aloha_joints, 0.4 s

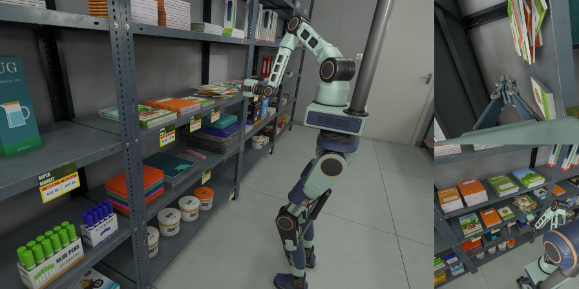R joints 41 54 20 127 -25 -85 75, 633 -147 1058, 100 -7 5, 5 -1 -100, 0. Torso joints 422. Base. Camera -66 1200 1263, 45 -81 -38, -86 -51 5
[0.713, 0.947, 0.351, 2.213, -0.429, -1.488, 1.315, 0.00, 0.422, 0.000, 0.000, 0.000]

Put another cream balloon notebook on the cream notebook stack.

[0.825, 0.753, 0.280, 2.144, -0.546, -1.157, 1.540, 0.00, 0.423, 0.000, 0.000, 0.000]
